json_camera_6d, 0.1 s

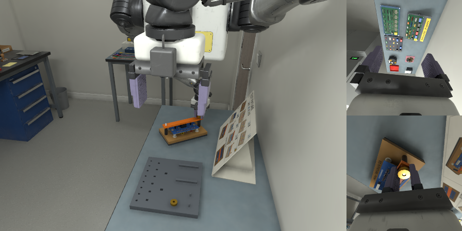R 150 -2 1362, -1 87 50, 90 22 -37, 26. L -4 -25 390, 0 87 50, 97 12 -21, 94. Base. Camera 779, 0 -87 -50
{"right": {"position": [0.150, -0.002, 1.362], "rotation": [0.430, -0.450, 0.783, 0.903, 0.221, -0.369], "gripper": 0.026}, "left": {"position": [-0.004, -0.025, 0.390], "rotation": [0.243, -0.481, 0.842, 0.970, 0.122, -0.210], "gripper": 0.094}, "base": [0.000, 0.000, 0.000]}

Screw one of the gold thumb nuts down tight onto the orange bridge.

{"right": {"position": [0.151, -0.003, 1.363], "rotation": [0.522, -0.425, 0.740, 0.853, 0.266, -0.449], "gripper": 0.016}, "left": {"position": [-0.004, -0.025, 0.391], "rotation": [0.243, -0.482, 0.842, 0.970, 0.122, -0.210], "gripper": 0.094}, "base": [0.000, 0.000, 0.000]}
